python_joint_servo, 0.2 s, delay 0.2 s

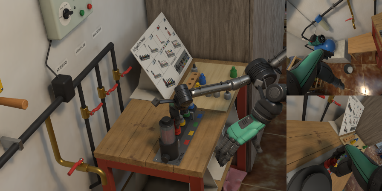R joints 52 -1 -30 56 -16 -106 99, 602 -167 854, 3 1 -100, 15 -99 0, 21, tips 14 29 124, 23 66 125, 6 64 124, -10 43 56, -22 42 51. L joints 54 86 -36 132 67 -81 55, 427 305 1075, 0 0 -100, -99 -17 0, 96, tips 15 12 123, 21 -106 124, 4 -106 125, -13 -107 122, -28 -104 102. Torso joints 285. Base. Camera 594 1346 1970, 7 -84 -54, -99 -1 -11
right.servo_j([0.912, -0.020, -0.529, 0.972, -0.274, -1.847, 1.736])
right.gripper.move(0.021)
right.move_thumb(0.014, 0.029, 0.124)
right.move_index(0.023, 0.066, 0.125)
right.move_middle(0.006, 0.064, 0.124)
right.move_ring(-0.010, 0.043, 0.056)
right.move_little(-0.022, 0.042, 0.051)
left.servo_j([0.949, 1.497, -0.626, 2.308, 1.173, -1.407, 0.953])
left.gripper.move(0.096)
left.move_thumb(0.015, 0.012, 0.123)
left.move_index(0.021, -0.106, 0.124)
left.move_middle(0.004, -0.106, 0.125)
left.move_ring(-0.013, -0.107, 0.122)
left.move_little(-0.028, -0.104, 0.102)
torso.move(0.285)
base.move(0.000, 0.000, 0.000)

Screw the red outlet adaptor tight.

right.servo_j([0.913, -0.018, -0.527, 0.975, -0.267, -1.844, 1.717])
right.gripper.move(0.006)
right.move_thumb(0.018, 0.043, 0.120)
right.move_index(0.022, 0.058, 0.123)
right.move_middle(0.006, 0.059, 0.122)
left.servo_j([0.949, 1.493, -0.627, 2.306, 1.171, -1.409, 0.952])
